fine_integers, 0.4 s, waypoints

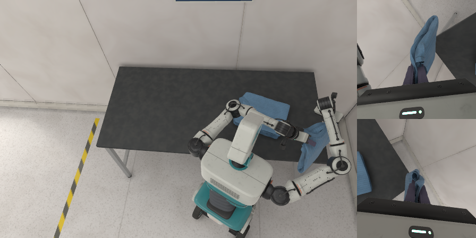R 581 -315 1151, 29 -37 -88, -24 -92 31, 8. L 413 -268 1147, 40 -64 -66, 20 76 -61, 8. Base. Camera -454 -144 2553, 37 36 -86, 57 -82 -9
58110,-31463,115090,27343,-2609,4692,833,41306,-26756,114744,688,25121,-9452,770,0,0,0

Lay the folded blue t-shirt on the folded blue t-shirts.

58089,-31410,115147,27363,-2554,4776,471,41245,-26734,114785,653,25124,-9439,0,4769,585,2316
